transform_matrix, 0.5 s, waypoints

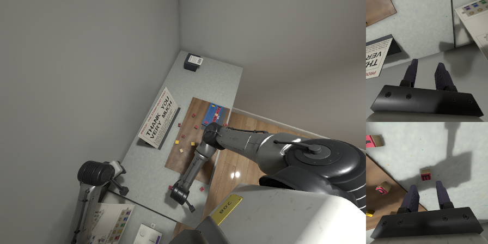R 150 28 67, 0 -1 -100, -16 99 -1, 40. L 400 190 298, 0 0 -100, 0 100 0, 40. Base. Head -40 69. Camera 203 -36 966, 28 -23 -93, -64 -77 0
right matrix: -0.987 -0.161 0.002 0.150 -0.161 0.987 -0.005 0.028 -0.001 -0.006 -1.000 0.067; gripper: 0.040
left matrix: -1.000 -0.001 0.000 0.400 -0.001 1.000 0.001 0.190 0.000 0.001 -1.000 0.298; gripper: 0.040
base: 0.000 0.000 0.000
head: -0.694 1.199

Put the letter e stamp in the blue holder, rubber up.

right matrix: -0.986 -0.165 -0.003 0.150 -0.165 0.986 -0.002 0.028 0.003 -0.002 -1.000 0.024
left matrix: -1.000 -0.001 0.000 0.400 -0.001 1.000 0.000 0.190 0.000 0.000 -1.000 0.298
